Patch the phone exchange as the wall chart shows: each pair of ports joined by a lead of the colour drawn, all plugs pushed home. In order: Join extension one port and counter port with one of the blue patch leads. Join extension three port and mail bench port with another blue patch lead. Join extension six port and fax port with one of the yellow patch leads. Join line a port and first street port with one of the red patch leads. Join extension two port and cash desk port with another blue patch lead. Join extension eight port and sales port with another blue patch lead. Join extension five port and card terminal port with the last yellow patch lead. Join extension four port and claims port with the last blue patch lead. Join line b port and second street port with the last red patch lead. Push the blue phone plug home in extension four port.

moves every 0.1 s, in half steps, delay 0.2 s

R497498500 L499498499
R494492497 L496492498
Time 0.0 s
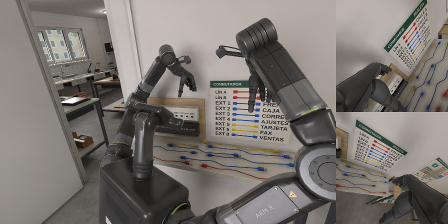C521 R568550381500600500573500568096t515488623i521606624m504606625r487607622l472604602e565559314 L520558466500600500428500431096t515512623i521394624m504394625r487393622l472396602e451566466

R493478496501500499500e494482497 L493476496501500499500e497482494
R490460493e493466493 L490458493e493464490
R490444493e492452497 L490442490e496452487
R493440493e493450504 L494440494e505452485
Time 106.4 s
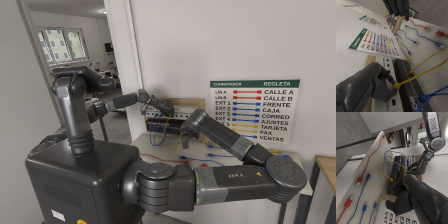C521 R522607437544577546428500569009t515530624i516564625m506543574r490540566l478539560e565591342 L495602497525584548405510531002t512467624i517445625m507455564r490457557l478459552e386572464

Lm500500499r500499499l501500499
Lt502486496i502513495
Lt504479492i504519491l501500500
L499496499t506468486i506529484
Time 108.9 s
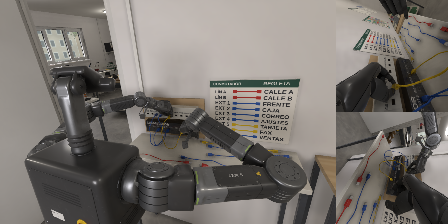C521 R522607437544577546428500569009t515530624i516564625m506543574r490540566l478539560e565591342 L494602497530579554406516529001t507466623i518446625m507455562r490457556l478459551e381572464

Lt515465484i505530483
hold
L499498499
hold
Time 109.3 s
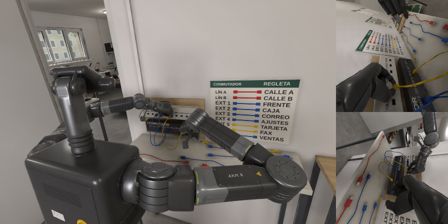C521 R522607437544577546428500569009t515530624i516564625m506543574r490540566l478539560e565591342 L494602496532576557406519528001t507466623i518446625m507455562r490457556l478459551e379572464

hold
L496498496t508481494i502516493
L493498490t499500500i500501500
L489498480t500501500i501500500
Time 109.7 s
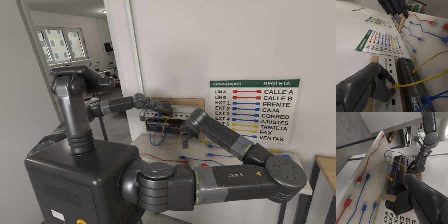C521 R522607437544577546428500569009t515530624i516564625m506543574r490540566l478539560e565591342 L494602496532576557406519528001t507467623i517446625m507455562r490457556l478459551e380572464

L485496470t500499500i501500500
L479496454
L473494440
L468496423i500502499e468488495
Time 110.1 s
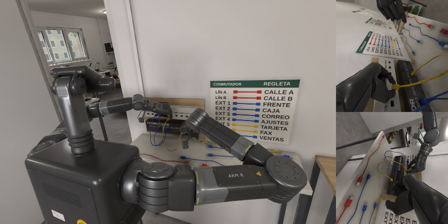C521 R522607437544577546428500569009t515530624i516564625m506543574r490540566l478539560e565591342 L492602492532576557406519528004t506469624i517444625m507455562r490457556l478459551e377572464

L465500414500496503500t502498499e473488495
L467520413500484508500t502497499
L472542416501472516500i500503499
L478560422502464520500t508493500m499501511r500503510l501502509
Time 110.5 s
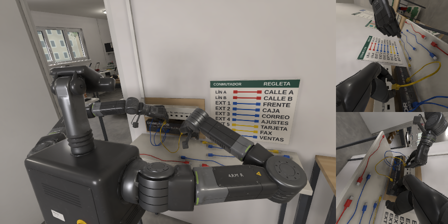C521 R522607437544577546428500569009t515530624i516564625m506543574r490540566l478539560e565591342 L486602476530576558405518526004t507469624i517444625m507455562r490457556l478459551e371570463

L481568427501458521500t509487498i501509497m499501509r500502508l501502507
L489570445498452518500t507481495i502516494m500500504r500501503l500501503
L497568462495446513500t503482494i502517493m500500497r500500497l500500498e608512494
L510564488493440507500t501485495i502514494r500500497
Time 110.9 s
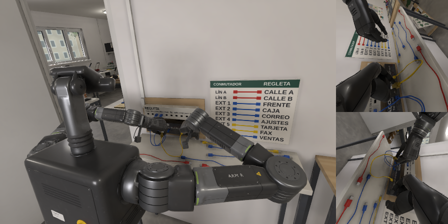C521 R522607437544577546428500569009t515530624i516564625m506543574r490540566l478539560e565591342 L481614461505577563400505501003t512467625i517443625m506456571r490460563l479461557e380572464

L518562505492434500500t502488497i502511496m500500497r500500497l501499498
L521560516489432497500t502490497i502509496m500500497l501499498
L521558519490436496500i501509497m500500497r500499497l500499498
L519554517492448497500i501508497m500500497l500500498
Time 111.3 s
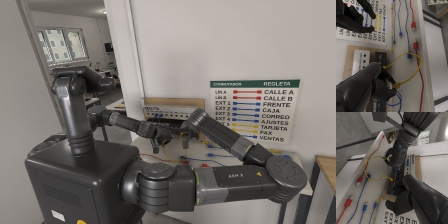C521 R522607437544577546428500569009t515530624i516564625m506543574r490540566l478539560e565591342 L482628459477581555409501459002t510467624i517444625m506456567r490459559l479460554e400577462

L514548514494464497500t502488497i501511496m500499498l500499498
L507540513497480497500i502512496m500499498r499499499e526522489
L504534510t503488497r499499499l500499499
L501532510500498500500
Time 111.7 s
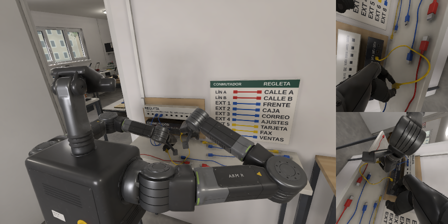C521 R522607437544577546428500569009t515530624i516564625m506543574r490540566l478539560e565591342 L485639462463584539427500431003t508467624i516444625m506455563r490459557l479459552e412586458

L503532509500500500500t504489497i501510496r500499499
L501524507t504490498i501508497
L501516504t504491498i501507498
L499508501i501506498
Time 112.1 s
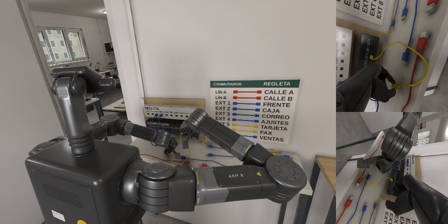C521 R522607437544577546428500569009t515530624i516564625m506543574r490540566l478539560e565591342 L486646464462584539428500430003t508468624i517445625m506455563r490458556l478458551e414589458

Lt504492498m500500501
Li500505498r500500501l500500501
Lt505493499i500504499m500500502
Li500505498r500500502l500501502
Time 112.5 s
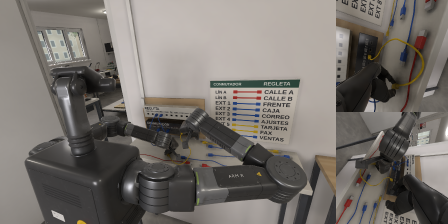C521 R522607437544577546428500569009t515530624i516564625m506543574r490540566l478539560e565591342 L487647465462584539428500430003t507468624i517445625m506455563r490457556l478458551e414591457

R497498500 Lt502496499i500503499r500500501l501500500
Lt500499500i501500500m500500499r500500499l500500499
Lt500501500i500499500
Li500498500
